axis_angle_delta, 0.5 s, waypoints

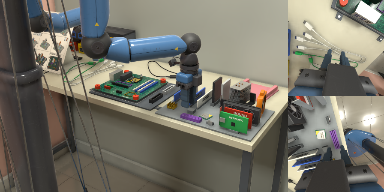R 296 -409 895, 1 1 -100, -99 10 0, 29. L 482 200 909, 0 0 -100, -97 -24 0, 29. Base. Camera -798 -1001 1489, 74 53 -42, 58 -82 -3

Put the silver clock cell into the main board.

right position: -0.6 -9.9 -1.5; rotation: -0.09 0.04 0.99 5.8
left position: 0.0 0.0 0.0
base: 0.0 0.0 0.0
